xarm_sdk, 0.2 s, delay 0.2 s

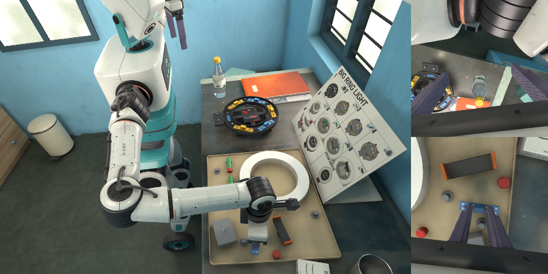R 377 -528 30, 0 0 -100, -20 -98 0, 28. L 184 223 342, 0 0 -100, -35 94 0, 128. Base. Camera 294 -822 789, -4 70 -71, 99 -6 -11
right.set_servo_cartesian([377.2, -527.9, 30.1, -179.9, 0.1, -11.3])
right.set_gripper_position(184)
left.set_servo_cartesian([184.0, 222.6, 341.9, 180.0, 0.1, -159.2])
left.set_gripper_position(850)
base.move(0.0, 0.0, 0.0)

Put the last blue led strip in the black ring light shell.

right.set_servo_cartesian([377.2, -527.5, 26.3, -180.0, -0.2, -11.3])
right.set_gripper_position(0)
left.set_servo_cartesian([183.9, 222.7, 341.9, 180.0, 0.1, -159.2])
base.move(0.0, 0.2, 0.0)
